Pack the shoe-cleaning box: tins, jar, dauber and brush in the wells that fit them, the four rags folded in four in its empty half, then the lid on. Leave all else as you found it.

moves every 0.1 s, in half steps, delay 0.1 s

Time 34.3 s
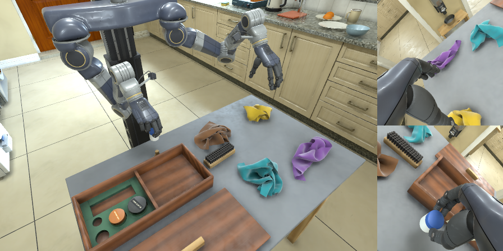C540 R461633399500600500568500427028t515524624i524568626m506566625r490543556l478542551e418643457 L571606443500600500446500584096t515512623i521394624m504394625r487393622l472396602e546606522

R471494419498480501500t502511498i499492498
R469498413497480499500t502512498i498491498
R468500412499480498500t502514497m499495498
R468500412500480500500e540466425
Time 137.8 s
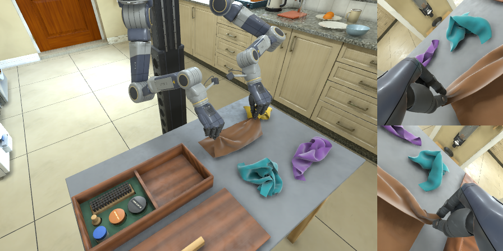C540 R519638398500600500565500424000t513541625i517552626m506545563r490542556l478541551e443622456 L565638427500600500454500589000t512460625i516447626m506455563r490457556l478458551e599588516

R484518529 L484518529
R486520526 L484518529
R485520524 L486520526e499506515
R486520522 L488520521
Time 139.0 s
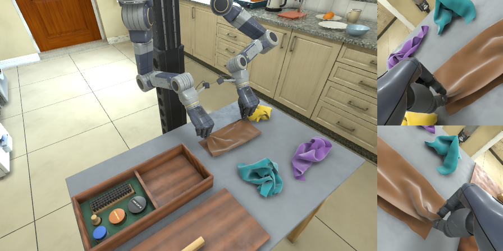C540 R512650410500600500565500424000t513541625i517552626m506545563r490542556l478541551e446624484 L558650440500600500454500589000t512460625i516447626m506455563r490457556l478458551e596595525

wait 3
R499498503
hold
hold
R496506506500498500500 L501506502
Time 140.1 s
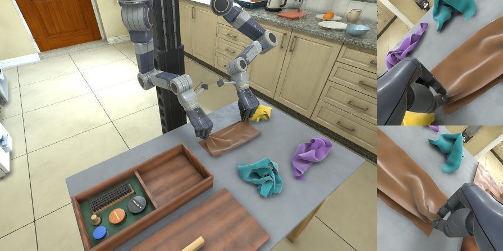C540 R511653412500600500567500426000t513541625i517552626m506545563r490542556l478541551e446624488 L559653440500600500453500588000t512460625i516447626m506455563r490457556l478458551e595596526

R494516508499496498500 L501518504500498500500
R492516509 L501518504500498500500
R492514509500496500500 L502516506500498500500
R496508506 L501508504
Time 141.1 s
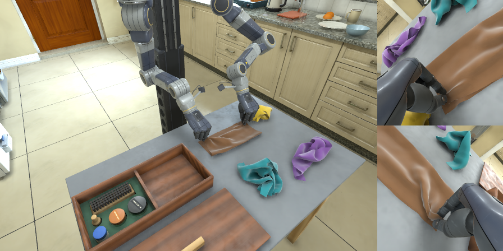C540 R510657414500600500570500428000t514540625i517551626m506545564r490542556l478541551e448622494 L560658441500600500451500587000t512460624i516447626m506455563r490457556l478459551e594598528

Rt501485500i498517500m500500508r500498508l501498505 Lt503514500i499484500m500502508r500503507
Rt501484500i497518500m500500506r500499505 Lt503516501i499482500m500502505r500502507
Ri498513500m500500505l500500502 Li499488500m500501504r500501505l500500502
Ri499504500r500500502 Lt500505500r500500502l500500502
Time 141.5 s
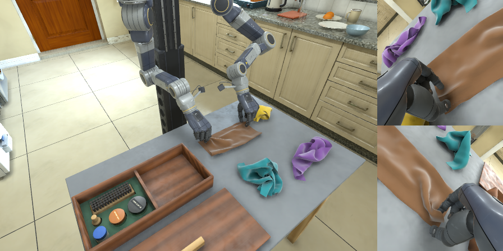C540 R510657414500600500570500428016t515525624i515569626m506544573r490541563l478539556e448622494 L560658441500600500452500587016t515475625i515431626m507458571r490460564l479460556e594598528

Rt500499500r500499503l500500502 Lr500500502
Rr500500502 Li500501500m500499502r500500501l500500502
Rr500500502l501500502
Rr500500501
Ll501500501
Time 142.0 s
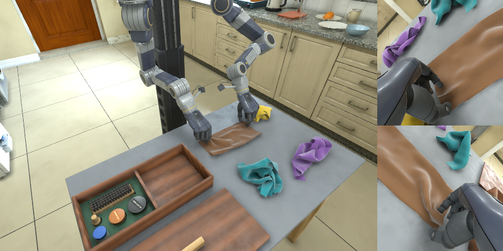C540 R510657414500600500570500428018t515524624i515569626m506544574r490540566l479539559e448622494 L560658441500600500452500587017t515476624i515431626m507457574r490460566l478461559e594598528

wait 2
R494490500 L501488502e507492496
R491480499 L501478502e509488497
R491474497 L501472504e508490499
R491474499 L501470504e509490501
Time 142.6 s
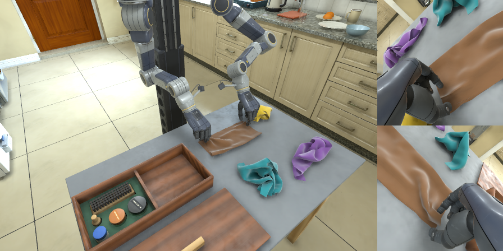C540 R509655414500600500570500428018t515524624i515569626m506544574r490540566l479539559e448622494 L561656441500600500452500587017t515476624i515431626m507457574r490460566l479461559e595597528

R493472498500498500500 L503470503500504500500e511486501
R493468498500496500500 L503468503500508500500e514480504
R496468499500494500500 L503466503500510500500e516478505
R496468501 L501466504500510500500e516478505
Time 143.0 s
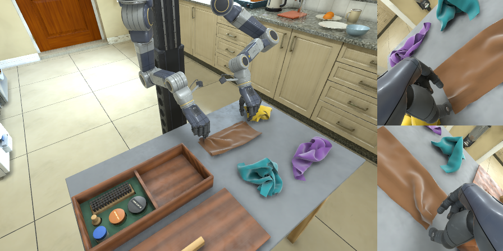C540 R508648413500600500571500430018t515524624i515569626m506544574r490540566l479539559e447623490 L561648442500600500455500589017t515476624i515431626m507457574r490460566l479461559e598592529

R496466501500496500500 L503466503500510500500e516476505
R498468501500496500500 L503468503500510500500e516476505
R498480501500496500500 L499480504
hold
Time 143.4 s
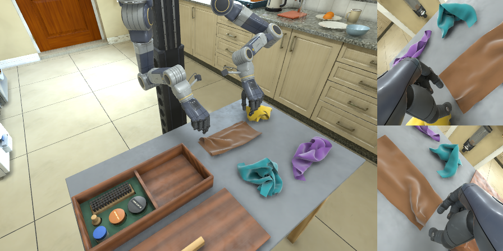C540 R507642413500600500573500432018t515524624i515569626m506544574r490540566l479539560e446624486 L562642442500600500461500592017t515476624i515431626m507457574r490460566l479461559e601588530

hold
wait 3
R497500499
hold
hold
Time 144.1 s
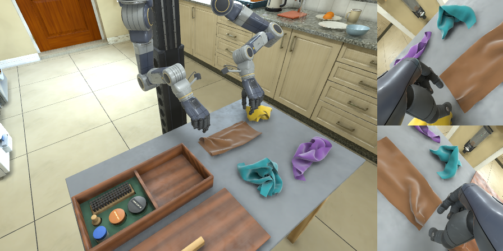C540 R507641413500600500574500432018t515524624i515569626m506544574r490540566l479539560e446624485 L562641443500600500462500592017t515476624i515431626m507457574r490460566l479461559e601588530

hold
R504502499500486500500t500496500i500504500
R509504495500472500500
R508504493500468500500
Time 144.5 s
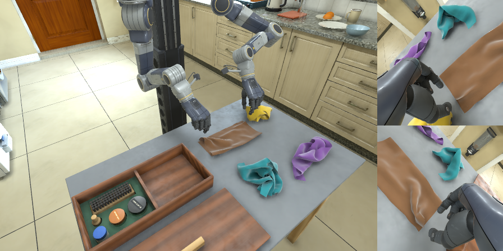C540 R508642412500600500580500440022t515521624i515572626m506544574r490540566l479539560e446624482 L562641443500600500462500592017t515476624i515431626m507457574r490460566l479461559e601588530

R508504493500468500500
R508504493499468498500
R510504492499468498500
R511504494500468500500
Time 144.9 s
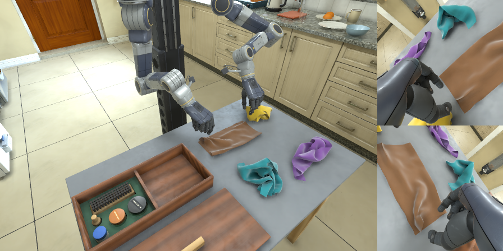C540 R511643410500600500593500462023t515520624i515573626m506544574r490540566l479539560e444624474 L562641443500600500462500592017t515476624i515431626m507457574r490460566l479461559e601588530

R509506495500466500500
R509506495500466500500
R508504493500468500500
R510504492500468500500e487490448
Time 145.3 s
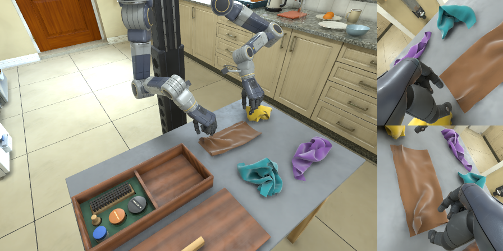C540 R513644409500600500599500487023t515520624i515573626m506544574r490540566l479539560e442623463 L562641443500600500462500592017t515476624i515431626m507457574r490460566l479461559e601588530

R511504494501468497500
R509504495501468497500
R509504495500468500500
R510504492500468500500
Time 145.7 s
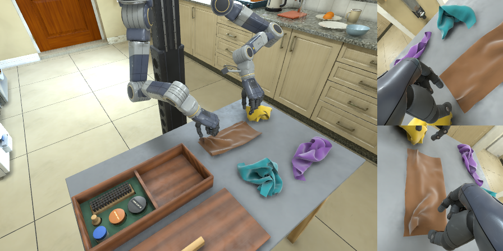C540 R516645407500600500599500513023t515520624i515573626m506544574r490540566l479539560e441621453 L562641443500600500462500592017t515476624i515431626m507457574r490460566l479461559e601588530

R510504492500468500500
R509504495500468500500
R509504495499468498500
R509506495499468498500
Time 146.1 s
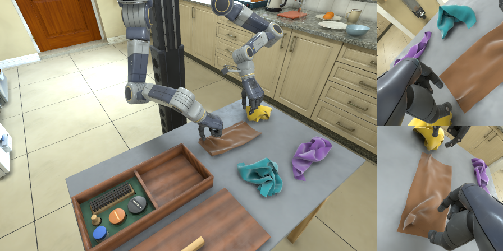C540 R518647406500600500594500534023t515520624i515573626m506544574r490540566l479539560e441618445 L562641443500600500462500592017t515476624i515431626m507457574r490460566l479461559e601588530

R507510496500470500500
R506514498500482500500
R502520499500494500500
R501522502
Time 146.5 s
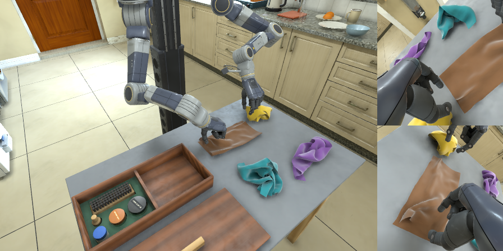C540 R520650405500600500586500550023t515520624i515573626m506544574r490540566l479539560e444614438 L562641443500600500462500592017t515476624i515431626m507457574r490460566l479461559e601588530

R499524503
R498524501
R498522501
R498516501
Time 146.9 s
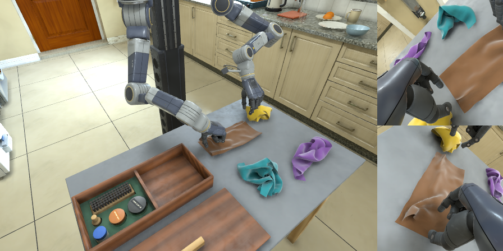C540 R520656405500600500586500550023t515520624i515573626m506544574r490540566l479539560e444615440 L562641443500600500462500592017t515476624i515431626m507457574r490460566l479461559e601588530

R499514503
R499512503
R498510501
R498510501
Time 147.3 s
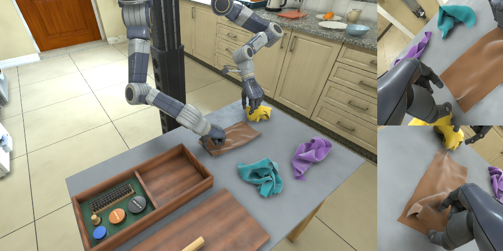C540 R520658405500600500586500550023t515520624i515573626m506544574r490540566l479539560e444615440 L562641443500600500462500592017t515476624i515431626m507457574r490460566l479461559e601588530

R499508503
R499504503
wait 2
Rt500506500i500495500
hold
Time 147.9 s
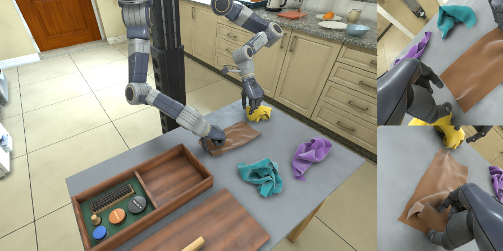C540 R520659405501600500586499550023t515520624i515573625m506544574r490540566l479539560e444616441 L562641443500600500462500592017t515476624i515431626m507457574r490460566l479461559e601588530

R498504501t500506500i500494500
R498504501t500505500i500494500
Rt500505500i500493500
Rt500505500i500493500
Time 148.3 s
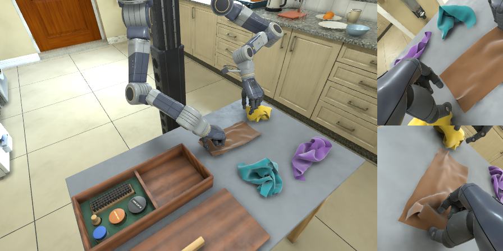C540 R520659405501600500586499550015t515526624i515569626m506544574r490540566l479539560e444616440 L562641443500600500462500592017t515476624i515431626m507457574r490460566l479461559e601588530

Rt500504500i501492499
Rt500504500i501491499
Rt500505500i501492499
Rt500505500i501494500
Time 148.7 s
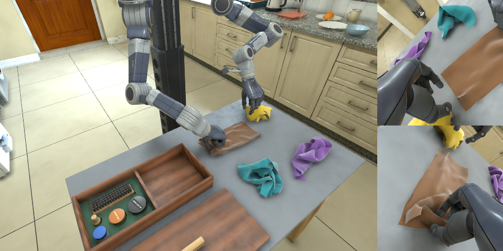C540 R520659405501600500586499550006t515531625i515562626m506544574r490540566l479539560e444616440 L562641443500600500462500592017t515476624i515431626m507457574r490460566l479461559e601588530

Rt500505500i501495500
Rt500506500i501495500
Rt500507499i501494499
Rt500508499i501494499
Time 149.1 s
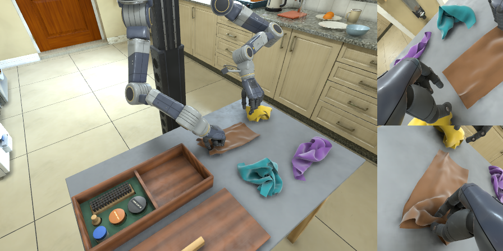C540 R520659404500600500587500550000t515535625i516555626m506544574r490540566l479539560e444615440 L562641443500600500462500592017t515476624i515431626m507457574r490460566l479461559e601588530

Rt500509499i501495499
Rt500504499i501494499
Rt500509497
Rt501516495i502488496m500500498r500500498l500500498 L500500500
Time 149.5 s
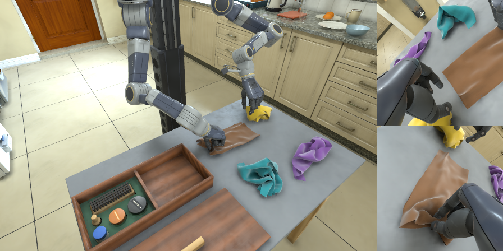C540 R520659404500600500587500550000t515536626i517553626m506544574r490540566l479539560e444615440 L562641443500600500462500592017t515476624i515431626m507457574r490460566l479461559e601588530

Rt502523492i503483493m500500497r500500497
Rt502525491i503481492m500500497r500500497l501500497
Rt502526491i504481492m500500497r500500497
Rm500500497r500500497l501501498
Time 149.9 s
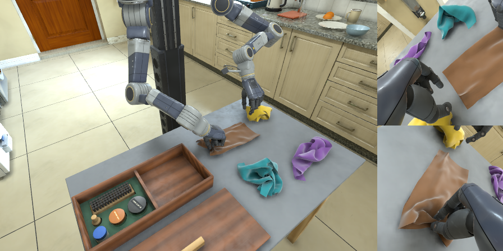C540 R520659404500600500586500550000t515535626i517551625m506544571r490540564l479539557e444615440 L562641443500600500462500592017t515476624i515431626m507457574r490460566l479461559e601588530

Rm500500497r500500497l500500498
Rm500500497r500500497l500500498
Rm500500497l500500498
R499502504m500500497r500501497l500501498
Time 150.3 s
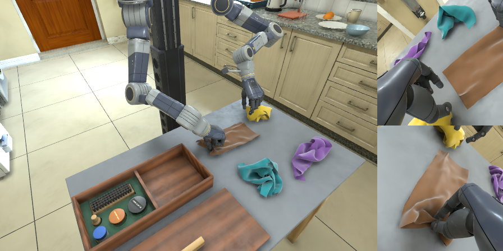C540 R520659404500600500587500550000t515537626i517552626m506544568r490540560l479539554e444615440 L562641443500600500462500592017t515476624i515431626m507457574r490460566l479461559e601588530

R501494504m500500497l500501498
R501486504r500501498
R501480504m500501498r500501499l500501499
R501476504500502500500r500501499l500501499
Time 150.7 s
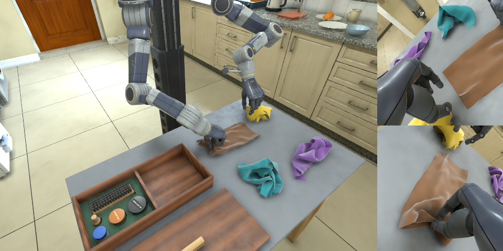C540 R520658405500600500586500550000t515537626i516552626m506544564r490541557l478541552e444615440 L562641442500600500462500592017t515476624i515431626m507457574r490460566l479461559e601588530

R501474504500506500500r500501499e496496493
R504472505500508500500r500501499
R506472504499508498500r500501499
R506472504499508498500
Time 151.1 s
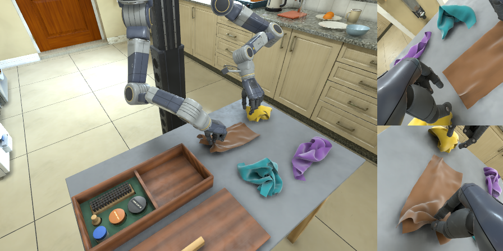C540 R521651405500600500589500546000t515537626i516552626m506545563r490542556l478542551e443615440 L562641443500600500462500592017t515476624i515431626m507457574r490460566l479461559e601588530

R504474507500510500500
R506474506500510500500
R506472506500508500500
R504478505500506500500
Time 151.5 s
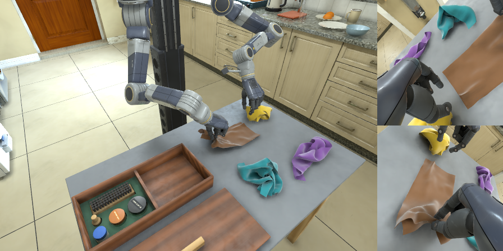C540 R522646406500600500591500541000t515537626i516552626m506545563r490543556l478542551e443615440 L562641443500600500462500592017t515476624i515431626m507457574r490460566l479461559e601588530

R501490502500504500500
hold
hold
R499480503499508498500
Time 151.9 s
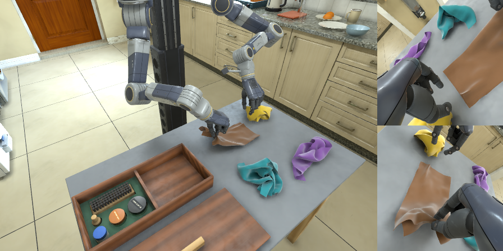C540 R523644407500600500593500538000t515537626i516552626m506545563r490543556l478542551e444615440 L562641443500600500462500592017t515476624i515431626m507457574r490460566l479461559e601588530

R501460504501516497500
R501452504501518497500
R501452504501518496500
R501452504501518496500
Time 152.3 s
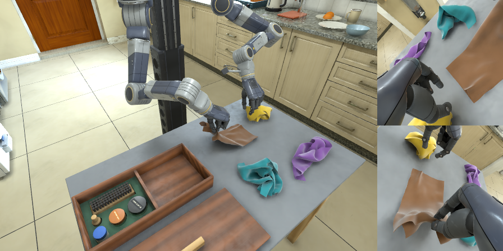C540 R524637407502600500596498529000t515537626i516552626m506545563r490543556l478542551e444615440 L562641443500600500462500592017t515476624i515431626m507457574r490460566l479461559e601588530

R501454504501518496500
R501454504501520496500
R501452504501520497500
R501452504501518497500
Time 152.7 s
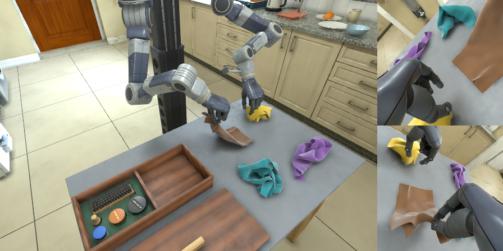C540 R524625408506600500599494512000t514537626i516552626m506545563r490543556l478542551e444615440 L562641443500600500462500592017t515476624i515431626m507457574r490460566l479461559e601588530

R501452502501518496500
R498454501501518496500
R496454501501518496500e499490484
R491452499499522496500
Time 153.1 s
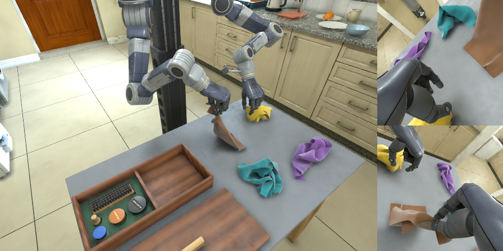C540 R525616408508600500600492500000t514537626i516552626m506545563r490543556l478542551e445614438 L562641443500600500462500592017t515476624i515431626m507457574r490460566l479461559e601588530

R488450496498526494500
R485450492498526494500
R482450491498526494500
R480450492498526494500
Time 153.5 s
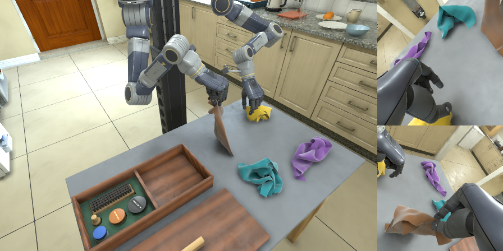C540 R522604406512599497597487479000t514537626i516552626m506545563r490543556l478542551e444612435 L562641443500600500462500592017t515476624i515431626m507457574r490460566l479461559e601588530

R480452492498528494500
R482452491498528494500
R482450491498526494500
R480454490498526494500
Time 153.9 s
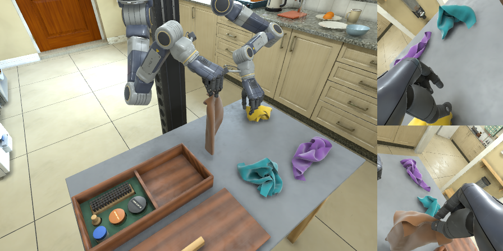C540 R519594404516599493591483461000t514537626i516552626m506545563r490543556l478542551e445611432 L562641443500600500462500592017t515476624i515431626m507457574r490460566l479461559e601588530

R477460487498526494500
R471470484497522497500
R468480481497516499500
R466486480499514498500
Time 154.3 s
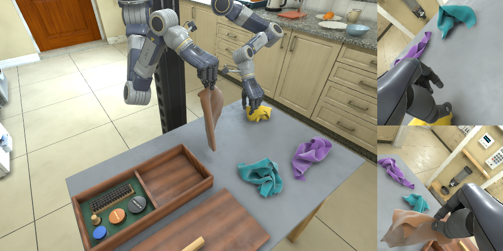C540 R514585400518598488581479445000t514537626i516552626m506545563r490543556l478542551e445607428 L562641443500600500462500592017t515476624i515431626m507457574r490460566l479461559e601588530

R461490479497516499500
R461490477497516499500
R463492479497514499500
R461492479497514499500e480498503
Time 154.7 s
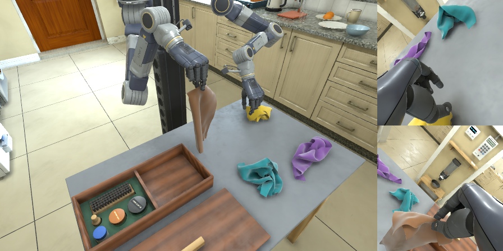C540 R506583395517597485574477436000t514537626i516552626m506545563r490543556l478542551e443607428 L562641443500600500462500592017t515476624i515431626m507457574r490460566l479461559e601588530

R461492479497516499500
R463492477499516496500
R463494479499514498500
R466496480498510501500
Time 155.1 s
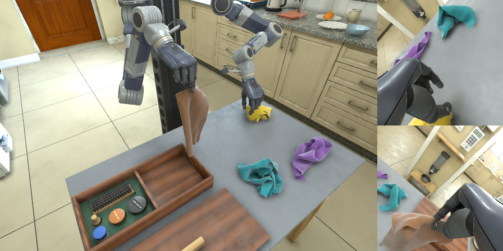C540 R497581389517597481564474428000t514537626i516552626m506545563r490543556l478542551e439607429 L562641443500600500462500592017t515476624i515431626m507457574r490460566l479461559e601588530

R468496479498508501500
R470498481500506500500
R469500483500506500500
R469500483500506500500
